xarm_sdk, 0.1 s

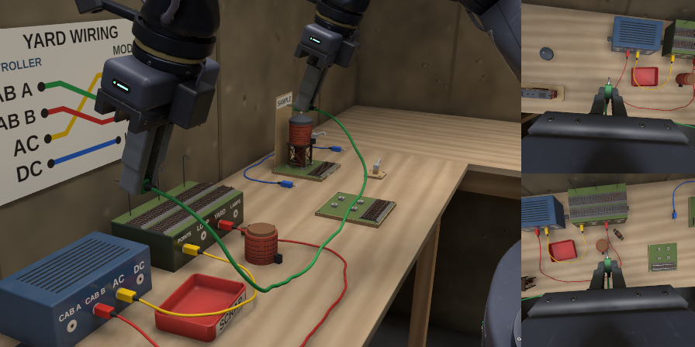R 482 9 275, 34 0 -94, 0 -100 0, 12. L 483 406 274, 34 0 -94, 0 -100 0, 12. Base. Camera 143 801 454, 44 -84 -33, -88 -47 0
right.set_servo_cartesian([481.7, 9.0, 274.6, -180.0, -19.9, -0.1])
right.set_gripper_position(91)
left.set_servo_cartesian([482.6, 406.1, 274.0, 179.8, -19.9, 0.2])
left.set_gripper_position(91)
base.move(0.0, 0.0, 0.0)

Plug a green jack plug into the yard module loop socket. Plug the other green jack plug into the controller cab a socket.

right.set_servo_cartesian([481.3, 8.9, 275.0, -179.9, -20.0, -0.1])
right.set_gripper_position(0)
left.set_servo_cartesian([482.1, 406.1, 274.3, 179.9, -19.9, 0.2])
left.set_gripper_position(0)
base.move(-4.4, 28.2, 0.0)
